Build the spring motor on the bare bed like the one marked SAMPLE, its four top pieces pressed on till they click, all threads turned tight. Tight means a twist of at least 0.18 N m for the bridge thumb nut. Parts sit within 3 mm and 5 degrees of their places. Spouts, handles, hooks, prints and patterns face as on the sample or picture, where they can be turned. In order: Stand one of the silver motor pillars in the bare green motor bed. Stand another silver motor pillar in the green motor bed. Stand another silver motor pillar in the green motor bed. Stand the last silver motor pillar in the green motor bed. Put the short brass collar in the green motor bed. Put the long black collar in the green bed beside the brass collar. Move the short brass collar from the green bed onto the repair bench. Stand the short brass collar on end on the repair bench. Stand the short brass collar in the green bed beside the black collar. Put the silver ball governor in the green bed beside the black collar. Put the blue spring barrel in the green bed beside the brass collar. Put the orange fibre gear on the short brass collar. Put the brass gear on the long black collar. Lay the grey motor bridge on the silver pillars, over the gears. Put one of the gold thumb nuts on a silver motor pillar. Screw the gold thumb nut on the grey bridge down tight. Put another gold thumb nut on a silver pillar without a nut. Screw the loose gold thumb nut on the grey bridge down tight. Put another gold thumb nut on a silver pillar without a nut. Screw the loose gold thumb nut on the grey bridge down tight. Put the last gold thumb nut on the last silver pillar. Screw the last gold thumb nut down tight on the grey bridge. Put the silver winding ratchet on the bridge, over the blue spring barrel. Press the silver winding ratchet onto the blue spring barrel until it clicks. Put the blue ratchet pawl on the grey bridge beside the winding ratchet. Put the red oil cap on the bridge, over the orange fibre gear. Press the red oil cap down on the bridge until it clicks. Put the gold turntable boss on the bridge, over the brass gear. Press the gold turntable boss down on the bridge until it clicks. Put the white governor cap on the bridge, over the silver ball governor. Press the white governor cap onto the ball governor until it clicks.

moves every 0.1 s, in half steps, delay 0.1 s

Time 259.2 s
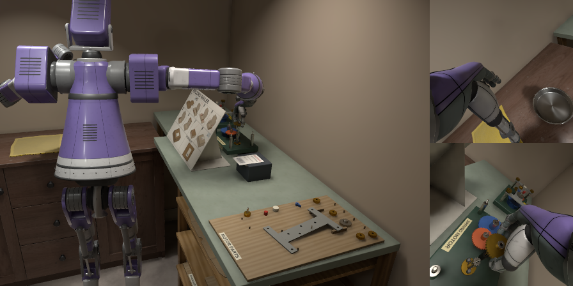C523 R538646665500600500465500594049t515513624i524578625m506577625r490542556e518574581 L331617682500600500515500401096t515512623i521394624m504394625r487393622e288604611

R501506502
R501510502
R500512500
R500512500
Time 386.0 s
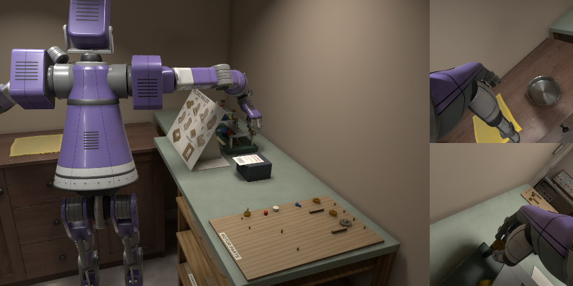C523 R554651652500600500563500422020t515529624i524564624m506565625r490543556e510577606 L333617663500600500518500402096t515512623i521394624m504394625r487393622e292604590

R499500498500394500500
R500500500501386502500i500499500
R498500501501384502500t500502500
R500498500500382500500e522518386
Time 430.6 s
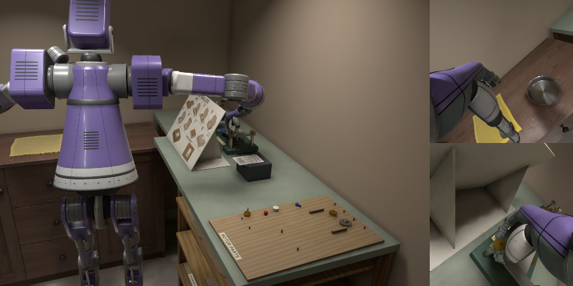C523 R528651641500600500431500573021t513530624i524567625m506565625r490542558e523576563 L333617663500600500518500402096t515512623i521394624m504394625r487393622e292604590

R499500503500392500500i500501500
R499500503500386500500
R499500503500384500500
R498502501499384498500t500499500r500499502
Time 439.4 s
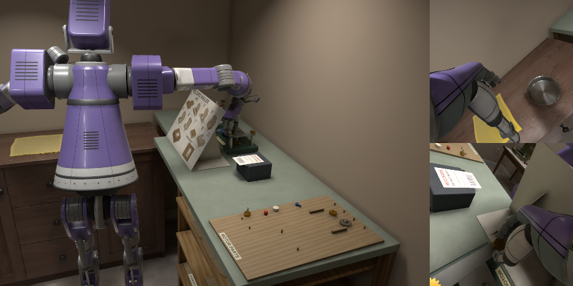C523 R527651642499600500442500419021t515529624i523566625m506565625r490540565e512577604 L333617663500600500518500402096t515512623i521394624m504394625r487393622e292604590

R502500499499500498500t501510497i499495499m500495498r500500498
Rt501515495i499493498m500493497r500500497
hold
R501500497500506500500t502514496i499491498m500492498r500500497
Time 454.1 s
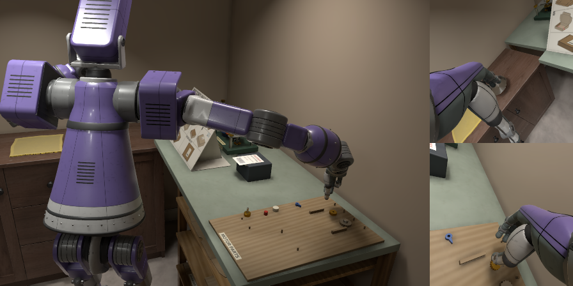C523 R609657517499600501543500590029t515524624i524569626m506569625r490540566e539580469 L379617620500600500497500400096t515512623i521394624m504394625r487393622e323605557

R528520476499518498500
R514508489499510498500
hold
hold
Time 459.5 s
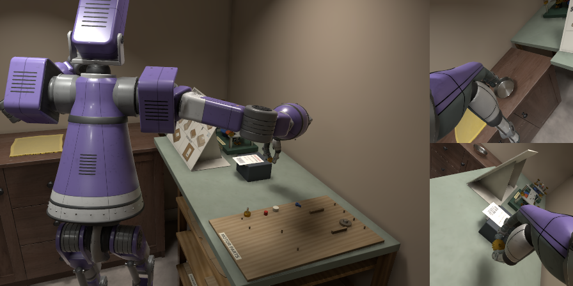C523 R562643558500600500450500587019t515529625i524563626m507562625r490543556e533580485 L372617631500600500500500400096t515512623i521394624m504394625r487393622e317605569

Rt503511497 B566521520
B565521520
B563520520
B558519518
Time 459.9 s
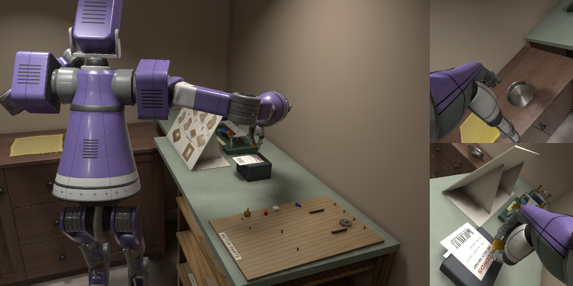C523 R548644597500600500445500583019t516529625i524563626m507562625r490543556e526580518 L354617658500600500506500400096t515512623i521394624m504394625r487393622e305605590

B553517517
B544514513
B534511510
B522507507
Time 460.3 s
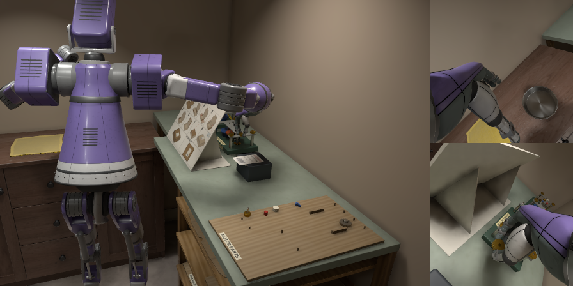C523 R536643626500600500441500581019t516529624i524563626m507562625r490543556e518580546 L339618678500600500511500401096t515512623i521394624m504394625r487393622e294605607

B511503504
B509500503
B519499506
B536499510
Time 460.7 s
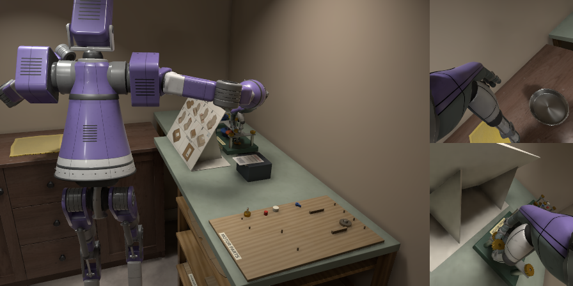C523 R533643634500600500440500580019t516529624i524563626m507562625r490543556e516580554 L335617682500600500512500401096t515512623i521394624m504394625r487393622e290605612

B550499514
B556499516
B554499516
Rt501510497 B545499513
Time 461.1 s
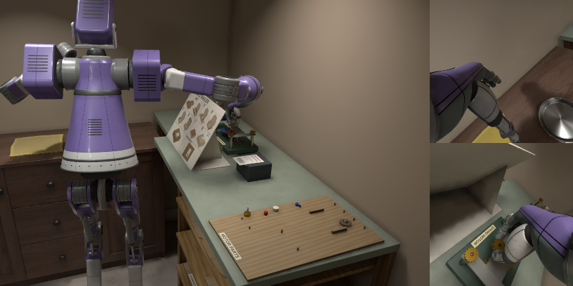C523 R529644657500600500437500578019t516529624i524563626m507562625r490543556e514580576 L329618699500600500516500401096t515512623i521394624m504394625r487393622e287605626

B529499508
hold
hold
hold
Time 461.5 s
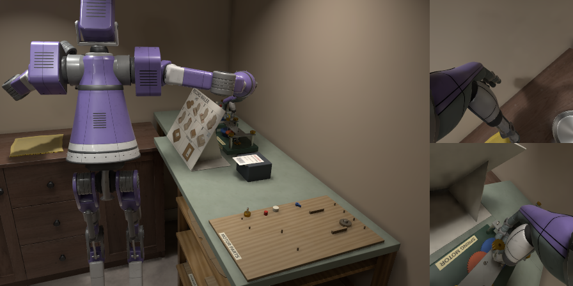C523 R525644675500600500435500576019t516529624i524563626m507562625r490543556e512580593 L324618711500600499518499402096t515512623i521394624m504394625r487393622e284605637

hold
hold
hold
hold
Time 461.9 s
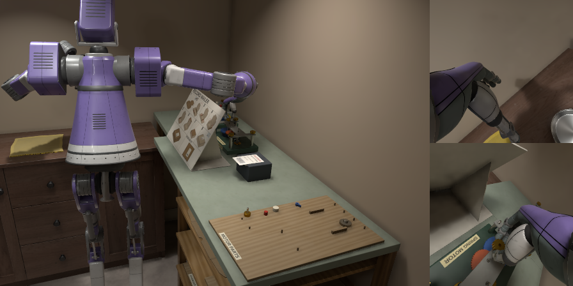C523 R525643672500600500435500576019t516529624i524563626m507562625r490543556e513580592 L325617709500600500518500402096t515512623i521394624m504394625r487393622e284605636

hold
hold
hold
R496500505500492500500
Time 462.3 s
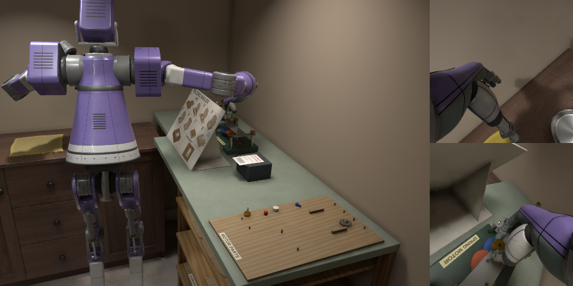C523 R525643672500600500435500576019t516529624i524563626m507562625r490543556e512580592 L325617709500600500518500402096t515512623i521394624m504394625r487393622e284605636

R493500507500480500500
R487502513500464500500
R482504520500452500500
R475504525500442500500
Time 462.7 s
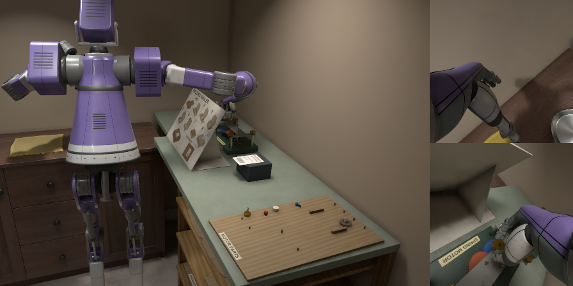C523 R524644674500600501426500567019t516529624i524563626m507562625r490543556e513581596 L325617709500600500518500402096t515512623i521394624m504394625r487393622e284605636

R473504526497438499500
R473504526498436501500
R476504526500438500500t501511497m499497498
R475504525500438500500
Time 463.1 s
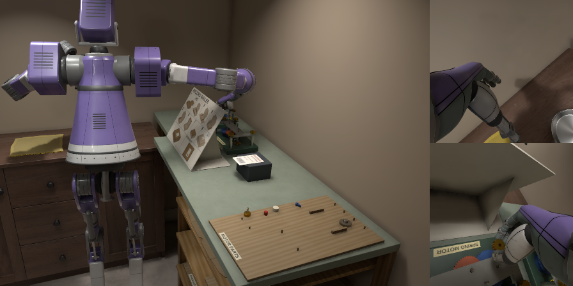C523 R519645679500600500405500530019t516529624i524563626m507562625r490543556e515579611 L325617709500600500518500402096t515512623i521394624m504394625r487393622e284605636

R473504526499436498500
R473506526499434498500
R473506526500436500500
R479504522498446501500
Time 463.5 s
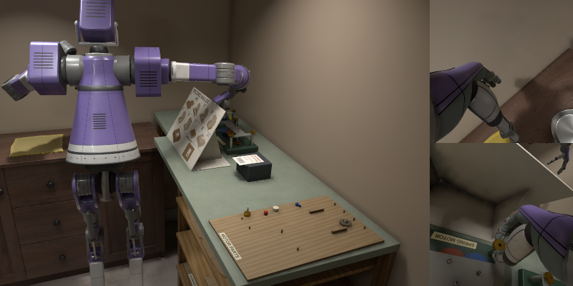C523 R514645683500600500400500490018t515529624i524563626m506562625r490543556e513577627 L325617709500600500518500402096t515512623i521394624m504394625r487393622e284605636

R481504519500452500500t501510498
R487502513500466500500
R493502507500480500500
R498504504
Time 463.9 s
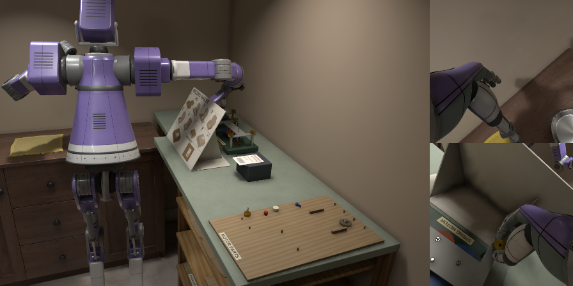C523 R509646688500600500412500453019t515529624i524563625m506562625r490543556e510576638 L325617709500600500518500402096t515512623i521394624m504394625r487393622e284605636

R500506500
R500506500
hold
hold
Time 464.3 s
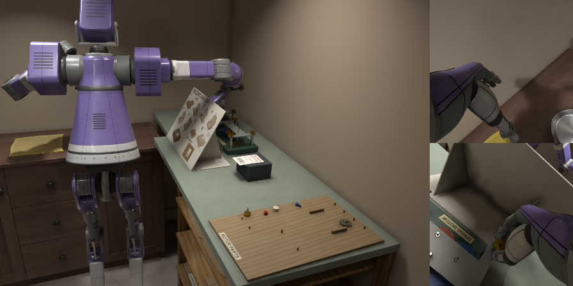C523 R509647688500600500414500450019t515529624i524563625m506562625r490543556e510576639 L325617709500600500518500402096t515512623i521394624m504394625r487393622e284605636

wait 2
R499498498499500498500
R497502499
R497506499
R500510500
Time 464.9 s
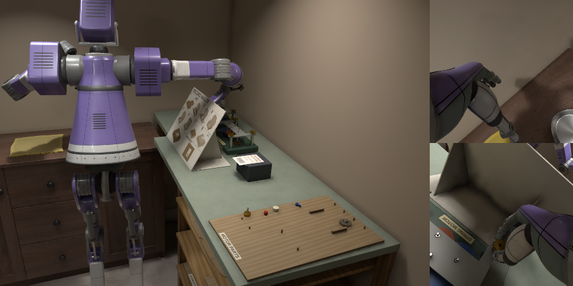C523 R509647688500600500414500450019t515529624i524563625m506562625r490543556e510576639 L325617709500600500518500402096t515512623i521394624m504394625r487393622e284605636

R500512500t502511497m501498500
R500512500
R500514500
R500512500
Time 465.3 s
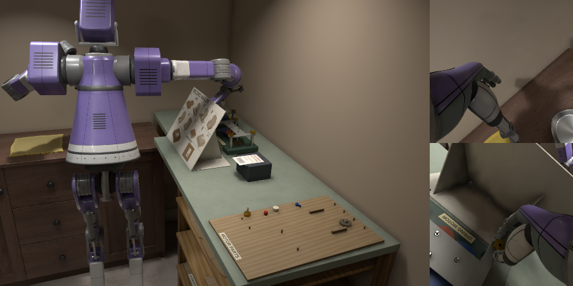C523 R509650688501600499414500450019t515529624i524563625m506563625r490543556e509577640 L325617709500600500518500402096t515512623i521394624m504394625r487393622e284605636

R500508500
R500500500t502511497m499497498
Rt502513497i499491498m499496499
hold
Rm500497499
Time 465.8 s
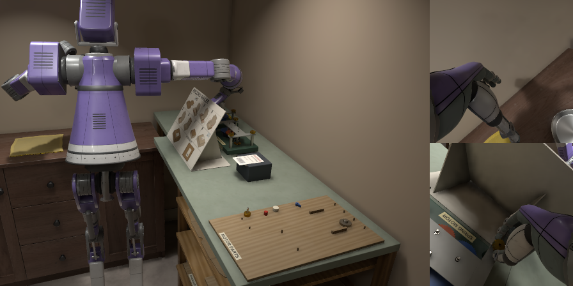C523 R509651688500600499414500450018t515529624i524563626m506562625r490543556e509577640 L325617709500600500518500402096t515512623i521394624m504394625r487393622e284605636

Rt503512497i498491497
hold
Rt502511497i498492497
R502502499500524500500t501505499i499496499m500499500
R503502501502560499500t499500500i501500500m500501500
R503502501502590499500t500499500i500501500
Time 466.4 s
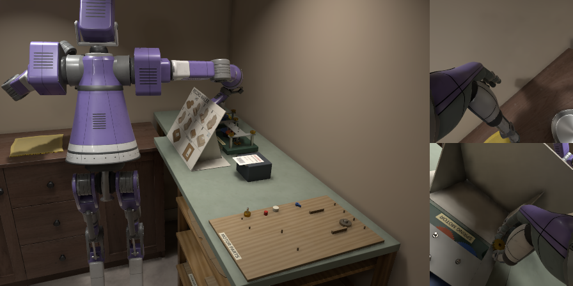C523 R509651688501600499409500460019t515529624i524563626m506563625r490543556e510577639 L325617709500600500518500402096t515512623i521394624m504394625r487393622e284605636

R502502499502604499500
R503502498500612500500
R502500499503614501500e513504384
R502500499503604501500t500501500i500499500
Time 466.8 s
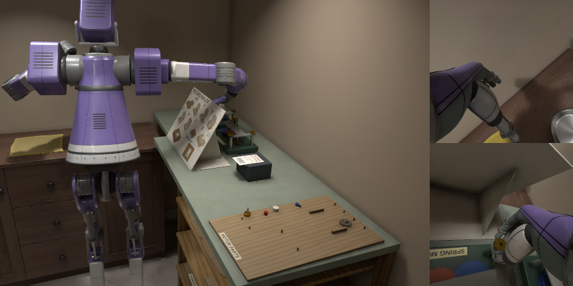C523 R509651688501600498405502531022t515528625i524565626m506565625r490543556e514577622 L325617709500600500518500402096t515512623i521394624m504394625r487393622e284605636

R500500500503592501500t500499500i500499500m500499499
R500498500503564501500t500497500i500503500m500502499
R500498500503530501500m500502499
Ri500503500m500502500
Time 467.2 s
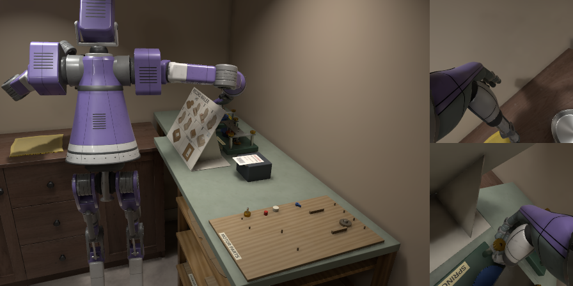C523 R509651688501600499435501576025t515526625i524566626m506566625r490543556e515576605 L325617709500600500518500402096t515512623i521394624m504394625r487393622e284605636

Ri500501500
R500500500500478500500t500501500i500501500r500498504
R500500500500448500500r500499505
R501502502500420500500i499500500r500499506
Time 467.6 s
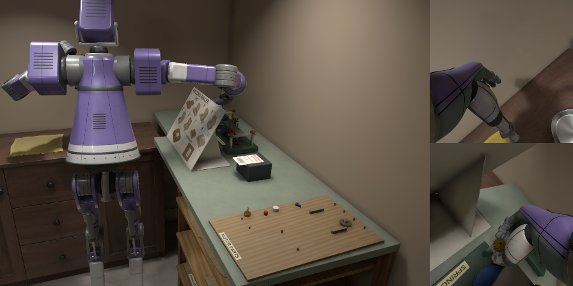C523 R509651688501600500433501574028t514525625i524568626m506568625r490542557e515576605 L325617709500600500518500402096t515512623i521394624m504394625r487393622e284605636

R501502502497402499500r500499506
R499500503497394499500
R499500503498388501500r500499503
R499500503498390501500
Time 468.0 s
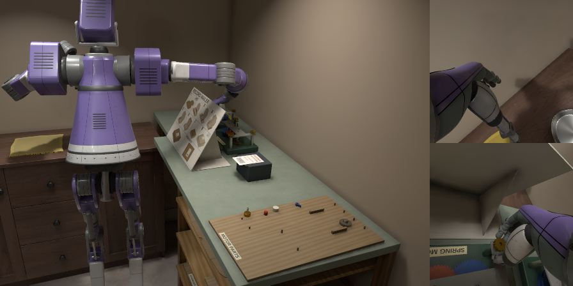C523 R509651688501600500400501510027t515526625i523568626m506568625r490540565e514577622 L325617709500600500518500402096t515512623i521394624m504394625r487393622e284605636

R498500501499388498500r500500501
R498500501499396498500
R498502501497408499500t500502500i500497500m500499500e476496560
R500502500497436499500i500498499m500499500
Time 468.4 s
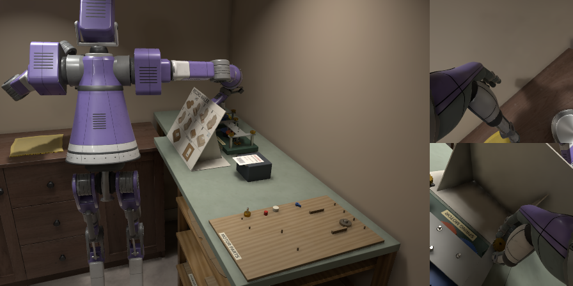C523 R509651688500600501416500446027t515526625i523568626m506568625r490540566e509578640 L325617709500600500518500402096t515512623i521394624m504394625r487393622e284605636

R501500502499470498500t501507499i500496499m500497500r500500499
R502500499499514498500t501513497i499493498m500495498r500500497
R502500499502554499500t502516495i499491498m500493497
R502500499502586499500t501510497i499494498m500496498r500500497
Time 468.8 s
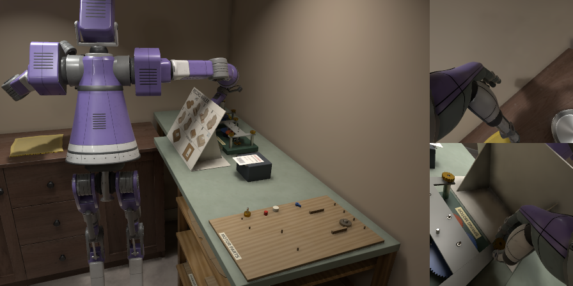C523 R509651688501600499427500431020t515530624i523565625m506566625r490540564e507577645 L325617709500600500518500402096t515512623i521394624m504394625r487393622e284605636

R500500500500600500500t502510497i499493498m500494498r500500497
R502500499500608500500t502511497
R501500497503610501500i499493498r500500497
R501500497503610501500t502513496i499492498r500501497
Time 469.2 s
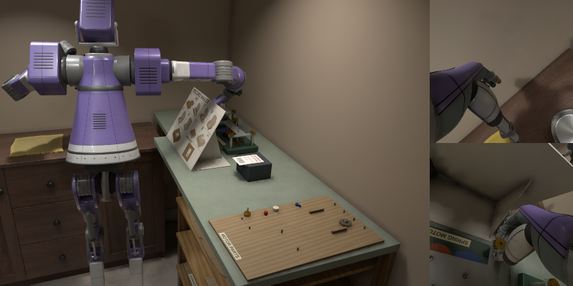C523 R509651688501600499400501495019t515531624i524565625m506565624r490540561e512577632 L325617709500600500518500402096t515512623i521394624m504394625r487393622e284605636

R499500498502606499500t502515496m499493498e512504389
R500498500502600499500i499492498r500501498
R500498500503590501500t502513496r500501498
R500498500501564502500t501506498i499497499m500498499r500500499
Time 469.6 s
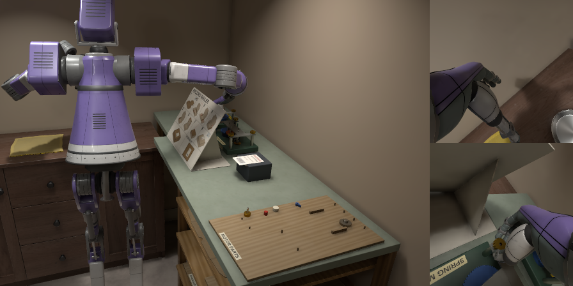C523 R509651688501600499423501564018t515531624i524564625m506564625r490541558e515577611 L325617709500600500518500402096t515512623i521394624m504394625r487393622e284604636

R498498501501530502500t500499500i500501500m501501500r500499501
R500500500500486500500m501502500
R500500500500446500500t500499500i500502500m501503500r500500501
R501502502500416500500
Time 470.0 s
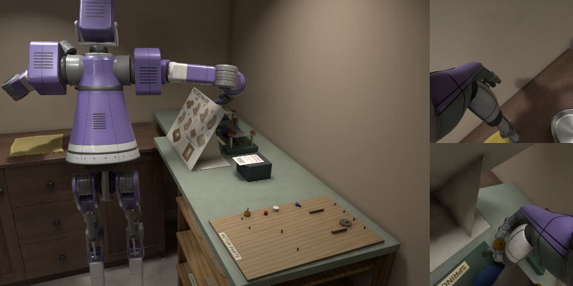C523 R509651688501600499430501572022t514529624i524566625m506566625r490541558e515576605 L325617709500600500518500402096t515512623i521394624m504394625r487393622e284605636

R500500504500398500500m500501500
R499500503498390501500m500499500
R498500501497390499500
R500500500497390499500
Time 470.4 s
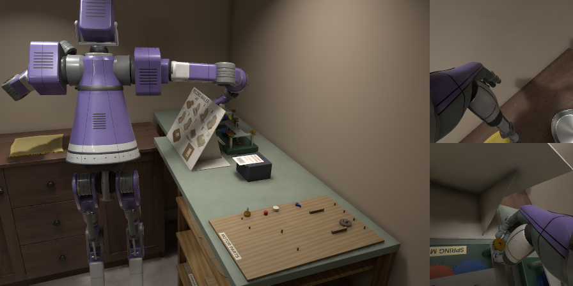C523 R509651688500600500400500510023t514528624i524567625m507567625r490541558e514577623 L325617709500600500518500402096t515512623i521394624m504394625r487393622e284605636

R498500501497388499500
R498502501497396499500
R498502501497408499500t501500500r500499505
R500500500499438498500r500499508
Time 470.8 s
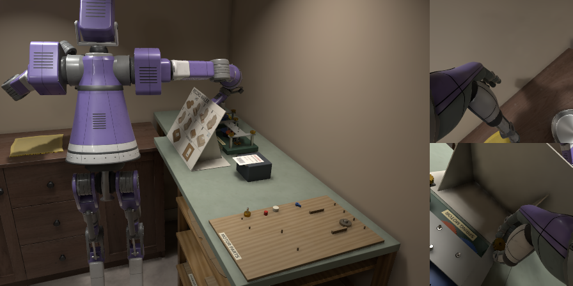C523 R509651688500600500420500440023t514528624i524567625m507567625r490541558e509577641 L325617709500600500518500402096t515512623i521394624m504394625r487393622e284605636

R500500500499468498500t501507498i499497499m500497499r500500506
R502500499500514500500t501513496i499494498m499494498r500501499
R502500499500556500500t502516496i499493499m499493498r500500497
R502500499500588500500i499493499r500500497
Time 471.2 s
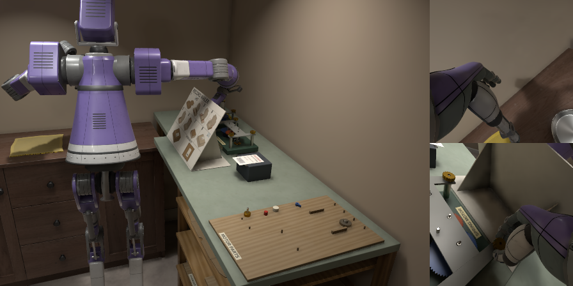C523 R509651688500600500428500431020t515530623i524566624m506565624r490541563e507578644 L325617709500600500518500402096t515512623i521394624m504394625r487393622e284605636

R501500497500602500500r500500497
R501500497502606499500i499493498m500493498
R499500498502608499500t502514496r500500497e525500400 Le500502500
R499500498503610501500t502515495i499493498r500501497
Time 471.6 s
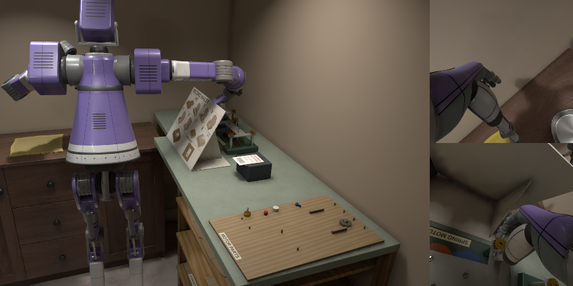C523 R509651688502600499400501495019t515531624i524565625m506565625r490541560e512577632 L325617709500600500518500402096t515512623i521394624m504394625r487393622e284605636

R499500498503610501500m500492497
R499500498501600502500t502515496m500494498r500501498
R500500500501588502500t502512497i499495499m500494498r500501499
R498498501503562501500t501505498i499498499m500497499
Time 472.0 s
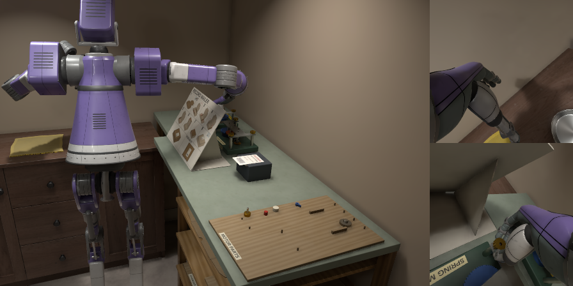C523 R509651688501600499423501563019t514531624i524564625m506565625r490542557e515577611 L325617709500600500518500402096t515512623i521394624m504394625r487393622e284605636

R498498501502530499500t500500499i500501500m500501500r500499501
R500500500500488500500t500499500i500501500r500499501
R501500502500448500500t500499500i500502500m500502500
R501502502498416501500
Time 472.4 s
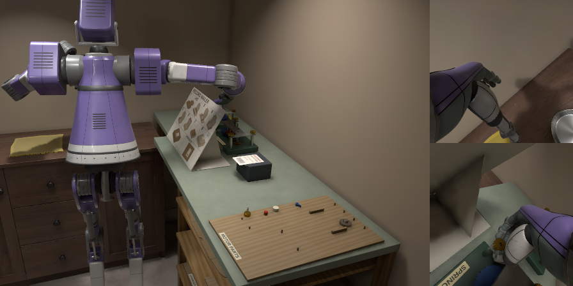C523 R509651688501600500430501571022t514529624i524566625m506566625r490541557e515576605 L325617709500600500518500402096t515512623i521394624m504394625r487393622e284605636

R501502502498400501500
R499500503498392501500
R499500503500388500500
R498500501497390499500
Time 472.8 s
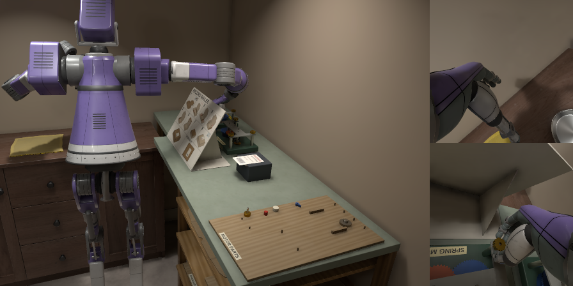C523 R509651688500600500400500509024t514528624i524567625m506567625r490541557e514577623 L325617709500600500518500402096t515512623i521394624m504394625r487393622e284605636

R498500501497390499500i500499500
R498500501497396499500t500499500r500499503
R500502500499406498500i500501500r500499509e477496559
R500502500499436498500t501500500r500499508
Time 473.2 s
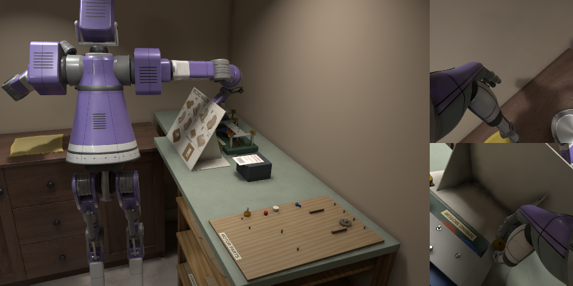C523 R509651688500600500420500440024t514528624i524567625m506567625r490541559e509577641 L325617709500600500518500402096t515512623i521394624m504394625r487393622e284605636

R500500500499468498500t501505499i499499500m500498499r500500504
R501500497499490498500t502512497i499495499m500495498r500501498
Rt500498501i500499501m500498501r500500501
R500500500t500499501i500501501m500501501
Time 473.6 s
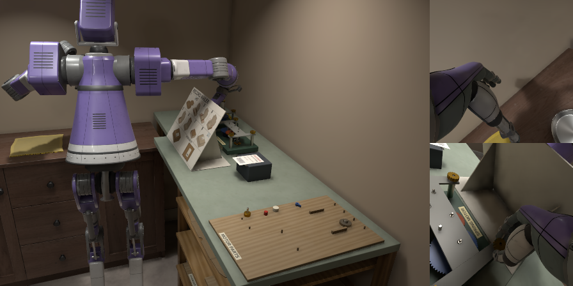C523 R509651688501600500436501423020t515530623i523566625m506565624r490541564e507577645 L325617709500600500518500402096t515512623i521394624m504394625r487393622e284605636

Rt501505499i500498500m500499500r500500501
Rt502513496i499495498m500495497r500500497
R500500500500524500500t502518495i499491498m500492497
R500500500500558500500t501516496r500500497
R502498499501586502500r500500497
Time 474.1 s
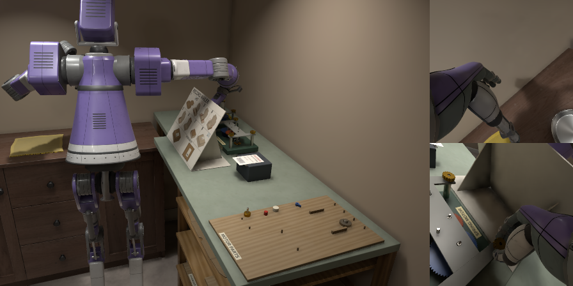C523 R509651688501600500427501431019t515531624i523565625m506565624r490540563e507577645 L325617709500600500518500402096t515512623i521394624m504394625r487393622e284605636

R501500497501600502500
R501500497501608502500r500500497
R499500498500608500500t502514496i499494498r500501497
R499500498500610500500t503513496m500494498e522504390
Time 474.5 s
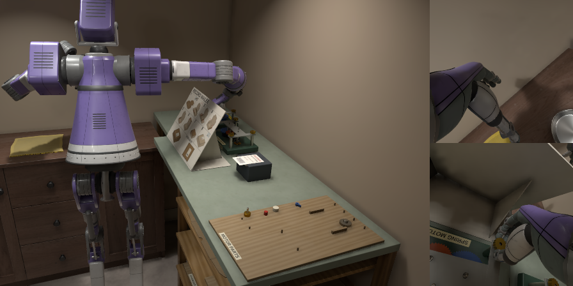C523 R509651688500600500400500495019t514531624i523565625m506565625r490540560e512577632 L325617709500600500518500402096t515512623i521394624m504394625r487393622e284605636

R499500498500608500500t503512496i499495498m500495498r500501498
R499500498503600501500r500501498
R499498498503592501500
R498498501503562501500t501505499i500498500m500498500r499500500
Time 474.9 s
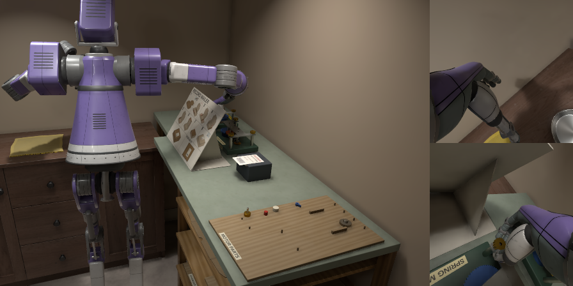C523 R509652688501600499423501564019t515530624i523565625m507565625r490542557e515577611 L325617709500600500518500402096t515512623i521394624m504394625r487393622e284605636

R498498501501530502500t500499500i500499500m500499500r500499501
R499498503500486500500t500499500i500501500m500501500
R501500502500448500500t500499500i500502500m500502500
R501502502500416500500t500499500i500502500
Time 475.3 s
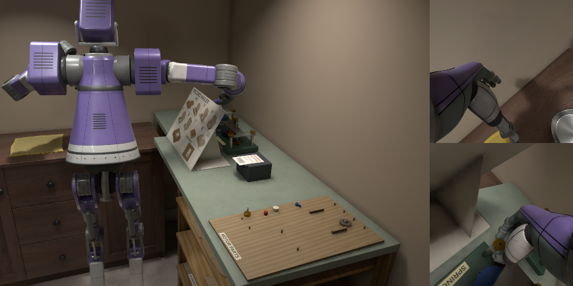C523 R509651688500600500430500571022t515528624i523566625m507565625r490541557e515576605 L325617709500600500518500402096t515512623i521394624m504394625r487393622e284605636

R501502502498400501500m500501500
R499500503498390501500
R498500501499390498500
R498500501499388498500t500499500i500499500r500500502
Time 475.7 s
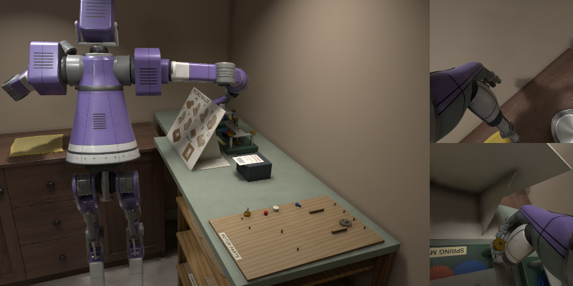C523 R509651688500600500401500510024t515527624i524568625m507567625r490541557e514577623 L325617709500600500518500402096t515512623i521394624m504394625r487393622e284605636

R498500501497388499500r500499505
R498500501497398499500t500499500m500501500r500499506e473496578
R500502500499410498500t500501500i500499500m500499500r500499507
R501500502499436498500m499500500r500500504
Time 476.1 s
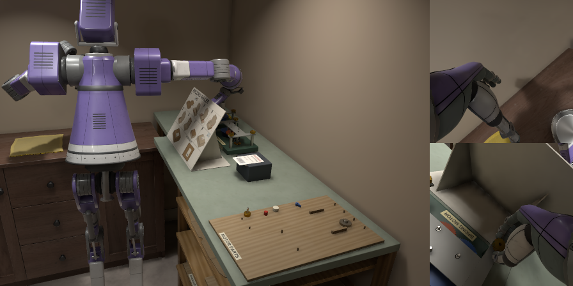C523 R509651688500600500415500447025t515527624i524567625m507567625r490540562e509577641 L325617709500600500518500402096t515512623i521394624m504394625r487393622e284605636

R502502499497468499500t501506499i500497499m499497499r500500501
R502500499500514500500t501512497i499494498m500495498r500500497
R502500499500556500500t502516496i499492498m500492498
R502500499500586500500i499492498r500500497
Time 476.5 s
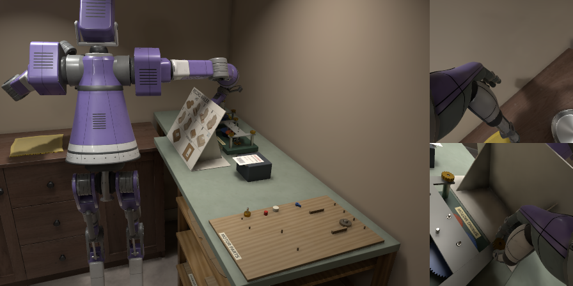C523 R509651688500600500427500431019t514531624i524566625m506565624r490540564e507577645 L325617709500600500518500402096t515512623i521394624m504394625r487393622e284605636

R501500497500602500500t502512497i499493499m500495499r500500497
R501500497500606500500t502513496i499492498m500494498
R501500497500608500500r500500497
R501500497500608500500r500501497e522504390
